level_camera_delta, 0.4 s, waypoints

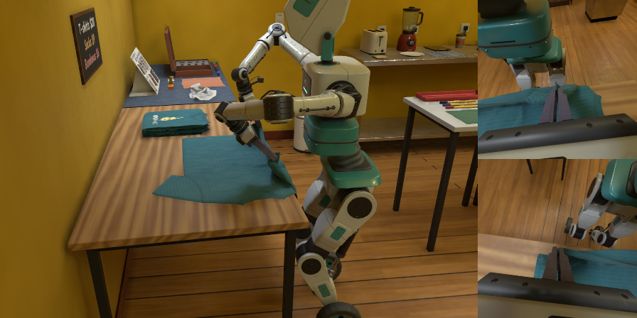R 83 655 1863, 34 94 5, 14 0 -99, 4. L 119 627 1411, 69 72 10, 14 0 -99, 5. Base. Camera 734, -1 41 91, 100 2 0

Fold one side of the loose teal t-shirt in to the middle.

R512500501500500500496 L512499500500500500501 B511500500
